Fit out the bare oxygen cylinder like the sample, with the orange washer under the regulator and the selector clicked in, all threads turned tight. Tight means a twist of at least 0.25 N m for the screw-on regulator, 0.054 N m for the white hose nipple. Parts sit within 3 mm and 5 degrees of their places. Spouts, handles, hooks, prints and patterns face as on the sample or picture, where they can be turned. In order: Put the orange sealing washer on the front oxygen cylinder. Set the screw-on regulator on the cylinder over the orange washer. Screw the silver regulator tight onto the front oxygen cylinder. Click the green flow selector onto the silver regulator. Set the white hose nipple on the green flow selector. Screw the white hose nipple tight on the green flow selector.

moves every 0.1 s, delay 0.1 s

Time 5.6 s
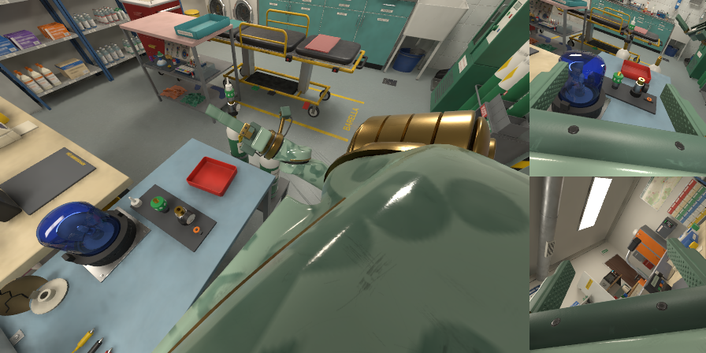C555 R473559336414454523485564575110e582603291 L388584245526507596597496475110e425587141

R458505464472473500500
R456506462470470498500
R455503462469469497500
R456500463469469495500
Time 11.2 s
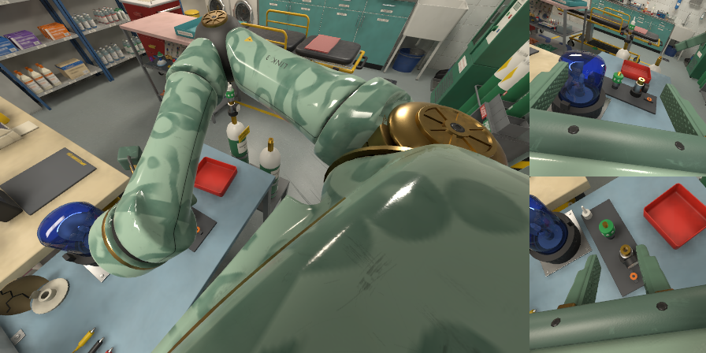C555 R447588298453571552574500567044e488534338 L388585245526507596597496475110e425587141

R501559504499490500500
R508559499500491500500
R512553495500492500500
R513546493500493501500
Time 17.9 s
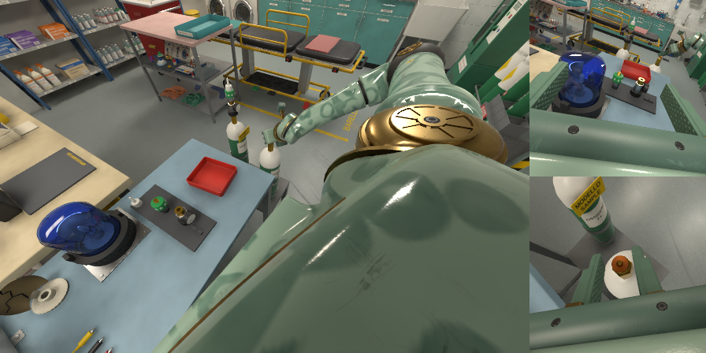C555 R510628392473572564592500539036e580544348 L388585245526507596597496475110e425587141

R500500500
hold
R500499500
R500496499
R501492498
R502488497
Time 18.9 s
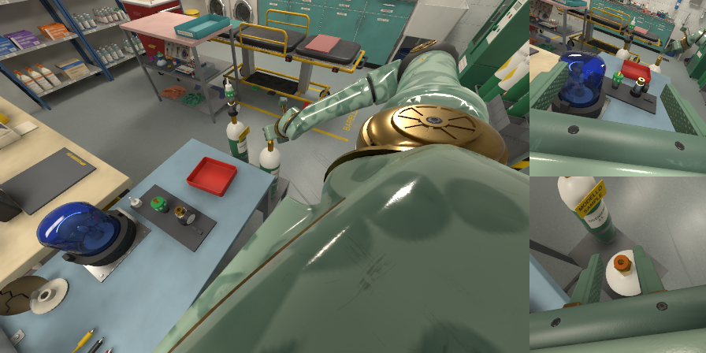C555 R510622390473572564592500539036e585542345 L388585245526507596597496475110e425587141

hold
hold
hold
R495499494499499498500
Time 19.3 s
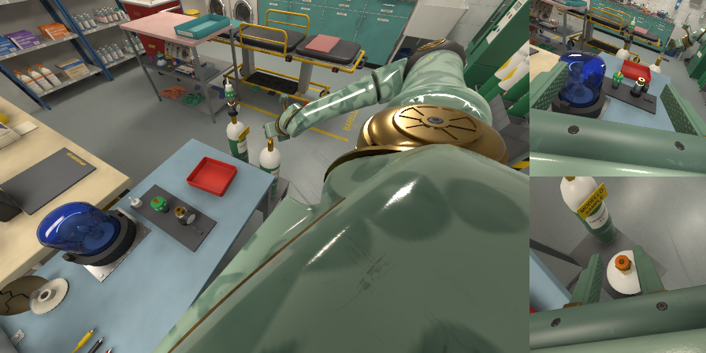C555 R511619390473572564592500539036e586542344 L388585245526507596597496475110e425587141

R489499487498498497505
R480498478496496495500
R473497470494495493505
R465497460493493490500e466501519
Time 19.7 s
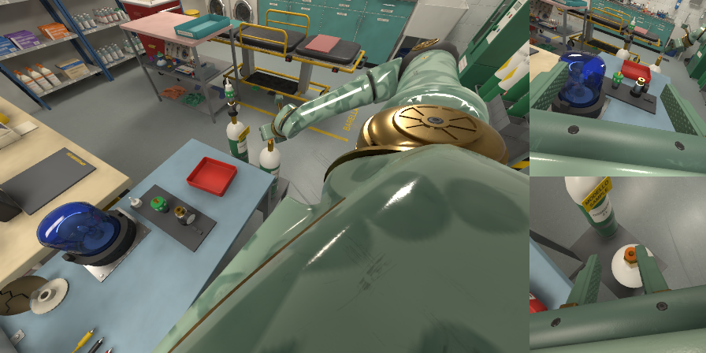C555 R506619385474575561591498542041e583542346 L388585245526507596597496475110e425587141

R460497454491491489504e454497522
R457497452490490489500e447497521
R456498451490490489503e442495519
R456500449489490489500
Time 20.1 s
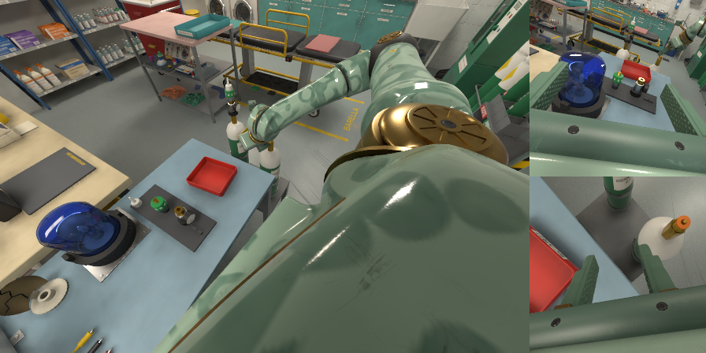C555 R490617367479585549584490553049e566541354 L388584245526507596597496475110e425587141

R457500449489490490500
R457500449489489491500
R457501449489489492503
R457502450489489492500
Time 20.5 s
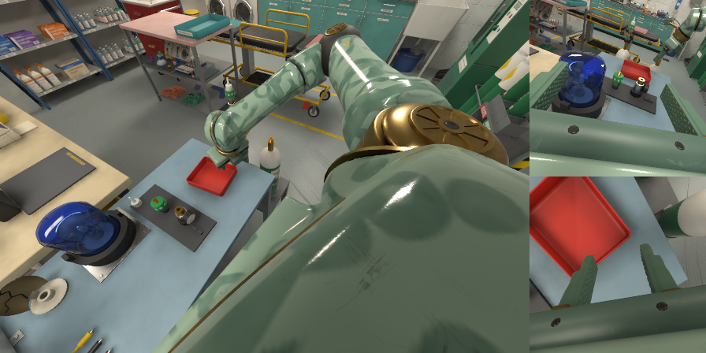C555 R472617347486593533574487566052e539539359 L388584245526507596597496475110e425587141

R457503450488489492500
R457504450488488493500
R458504451488489494500
R463504456489490495500
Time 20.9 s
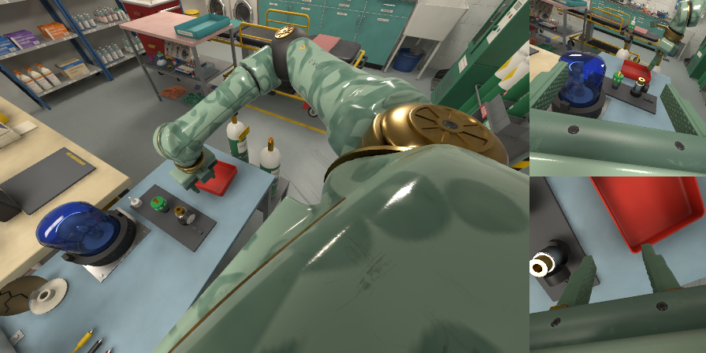C555 R454619326494599516561491579055e514540354 L388584245526507596597496475110e425587141

R469503463491491496500
R477502474493494498500
R485502483495496499500
R493501492
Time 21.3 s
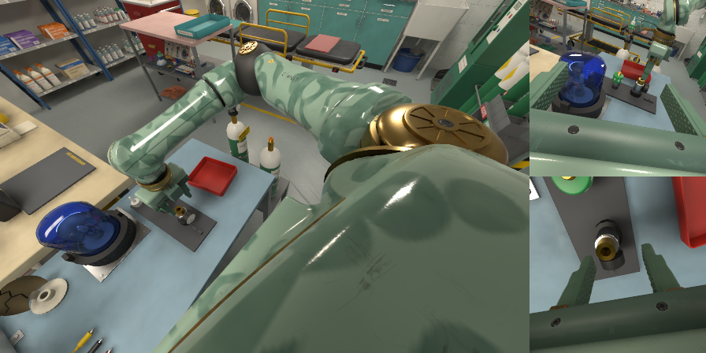C555 R440620310500600502550498587055e499544346 L388584245526507596597496475110e425587141

hold
hold
hold
hold
R501506501
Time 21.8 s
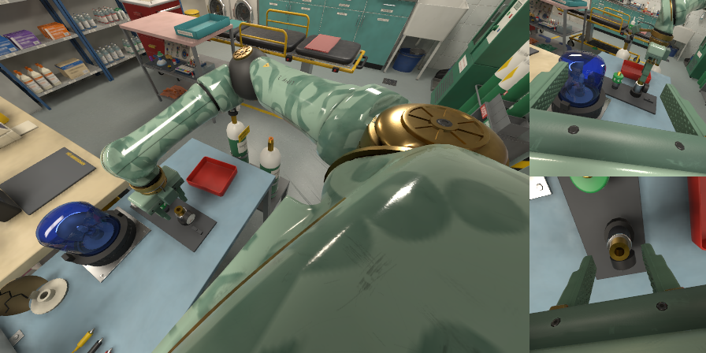C555 R438621308500600500548500587055e497544345 L388584245526507596597496475110e425587141

R501514502500500500497
R501524501
R500528501
R501526500
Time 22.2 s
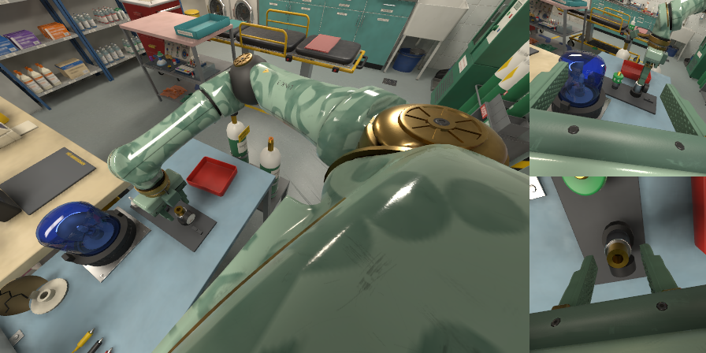C555 R438626309500600500549500587052e497548344 L388584245526507596597496475110e425587141

R501518500
R501509500
hold
R500500500
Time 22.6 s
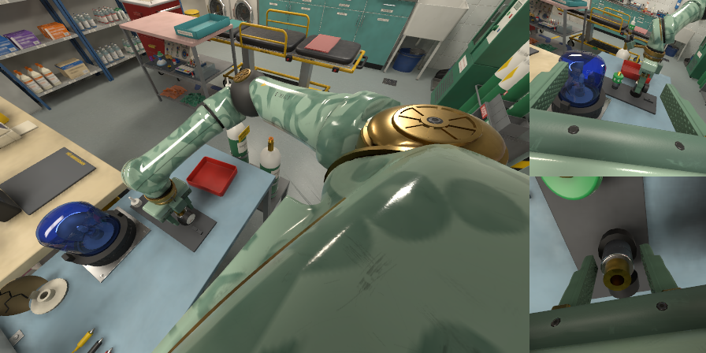C555 R439634309500600500548500588052e497554343 L388584245526507596597496475110e425587141

R500500500500500500489
hold
hold
hold
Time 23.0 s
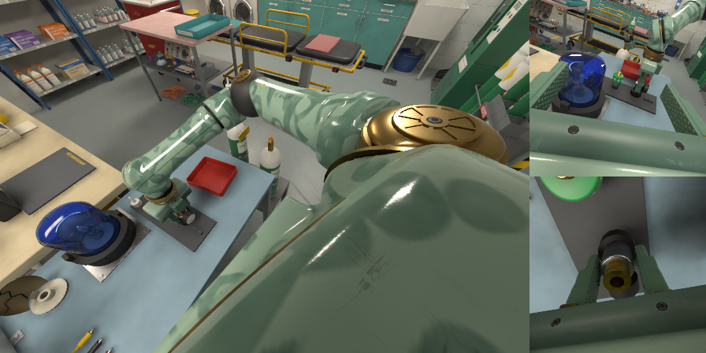C555 R439635309500600500548500588041e497554343 L388584245526507596597496475110e425587141

R501499500500500500477
hold
hold
hold
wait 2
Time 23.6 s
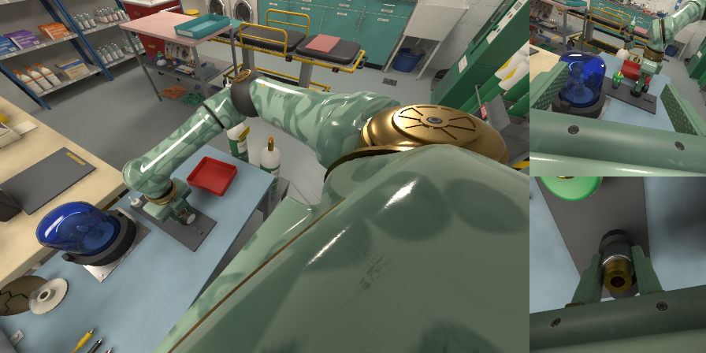C555 R439635309500600500548500588034e497554343 L388584245526507596597496475110e425587141

R500492500
R501482500
R503467503e504476507
R508458509e511470512
R520460523e526472519
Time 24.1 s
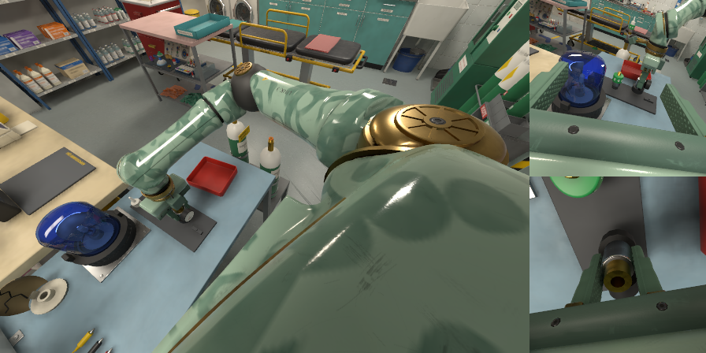C555 R439628309500600500548500588034e498549345 L388584245526507596597496475110e425587141

R533469536e543480525
R541478546e552484525
R545486549500500500500e558490522
R545491550e560494517
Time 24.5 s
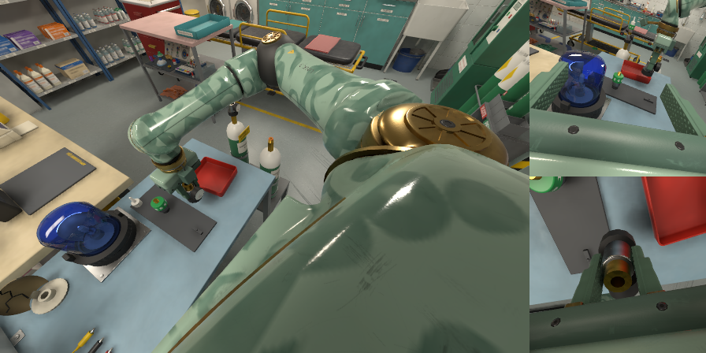C555 R451615322500600500548500587034e513540354 L388585245526507596597496475110e425587141

R546494550e559499511
R546497551e557500506
R547500552e556499502
R546502552
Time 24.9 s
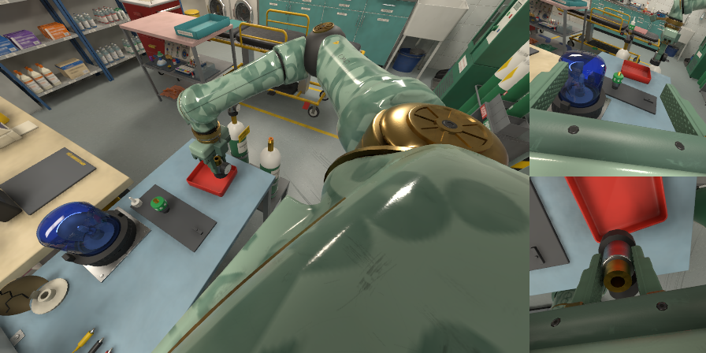C555 R469613343499600500548500587034e538539359 L388584245526507596597496475110e425587141

R546503551
R546505550501501500500
R545505549
R540504544
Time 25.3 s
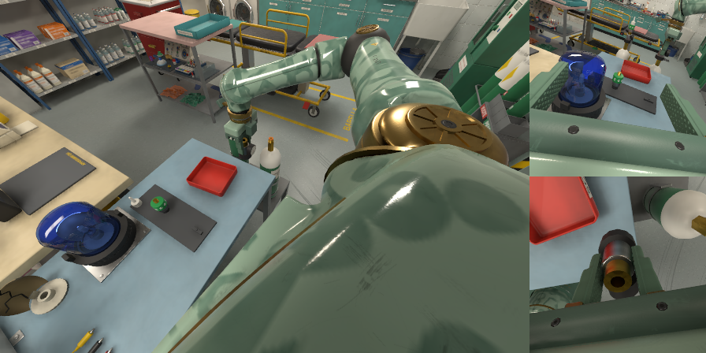C555 R489615364499600500549500587034e558540357 L388584245526507596597496475110e425587141

R534504538
R525503527
R516501518
R508499508
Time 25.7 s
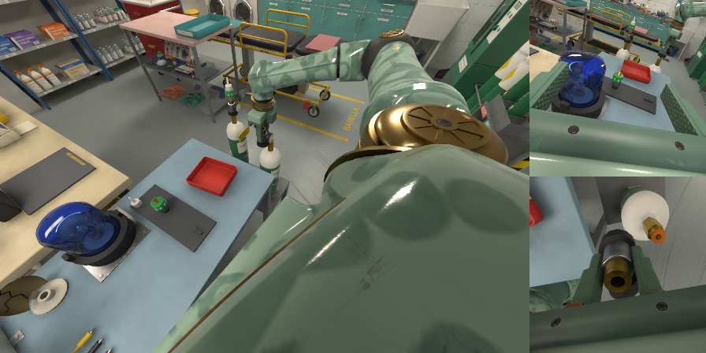C555 R503617380499600500549500587034e568541354 L388584245526507596597496475110e425587141

hold
hold
hold
hold
hold
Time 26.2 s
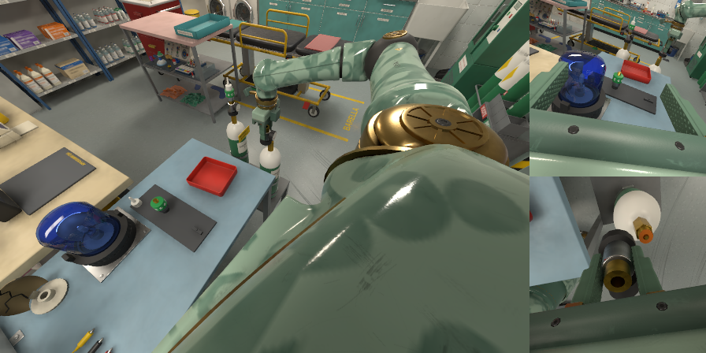C555 R505617382500600501549500587034e569541353 L388584245526507596597496475110e425587141

hold
R499498499
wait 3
R505499506
R509501514
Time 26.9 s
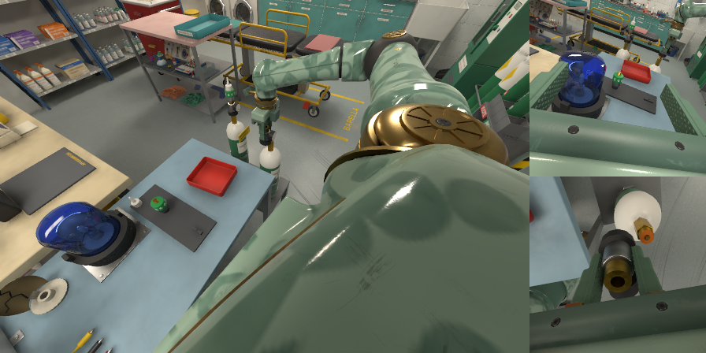C555 R505617382500600501549500587034e568541354 L388584245526507596597496475110e425587141

R512502520
R512503521
R509505514
R505506506
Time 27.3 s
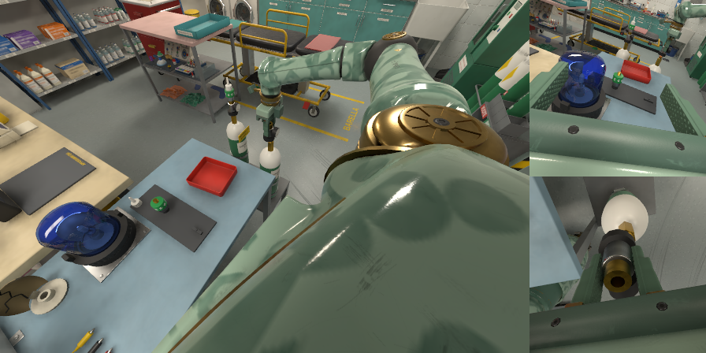C555 R509619389500600500549500587034e569542353 L388584245526507596597496475110e425587141

R502505501
R501505499
R501506499
R501505499
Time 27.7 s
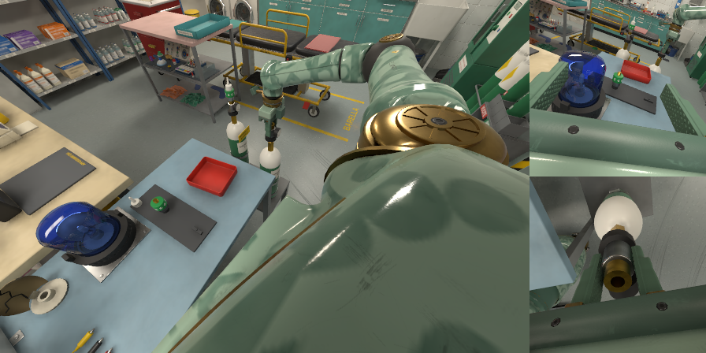C555 R510622391500600500549500587034e568542354 L388584245526507596597496475110e425587141

R501505500
hold
hold
R500502500
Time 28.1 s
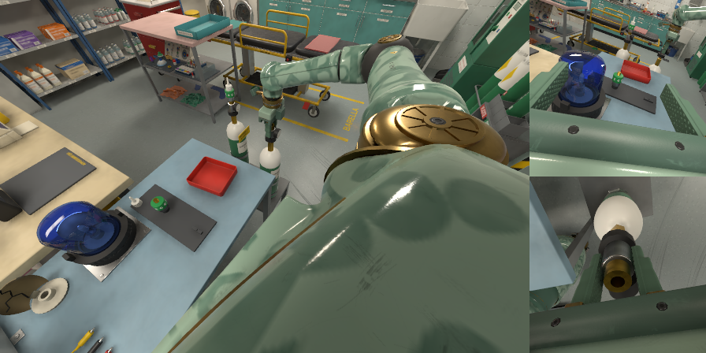C555 R510622391500600501549500587034e568543354 L388584245526506596597496475110e425587142

R500500500
Re498496501
R499499500
R499500499
